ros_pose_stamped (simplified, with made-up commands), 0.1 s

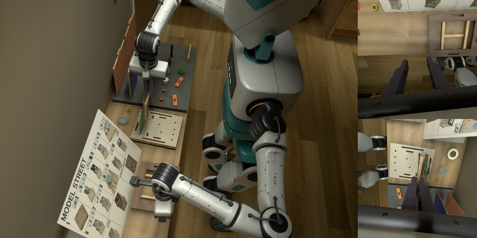R 435 7 232, -1 -1 -100, 98 -18 0, 5. L 359 440 158, 0 0 -100, 0 -100 0, 45. Base. Camera 360 806 1207, -3 -57 -82, -100 -3 6
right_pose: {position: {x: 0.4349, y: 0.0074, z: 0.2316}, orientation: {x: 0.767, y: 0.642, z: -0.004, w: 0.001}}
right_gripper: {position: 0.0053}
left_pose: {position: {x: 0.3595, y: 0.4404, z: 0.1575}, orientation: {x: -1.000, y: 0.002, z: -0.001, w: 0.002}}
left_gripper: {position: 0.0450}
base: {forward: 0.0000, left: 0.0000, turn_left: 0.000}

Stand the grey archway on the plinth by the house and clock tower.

right_pose: {position: {x: 0.4349, y: 0.0073, z: 0.1976}, orientation: {x: 0.767, y: 0.642, z: -0.003, w: 0.001}}
right_gripper: {position: 0.0000}
left_pose: {position: {x: 0.3596, y: 0.4403, z: 0.1577}, orientation: {x: -1.000, y: 0.002, z: -0.001, w: 0.001}}
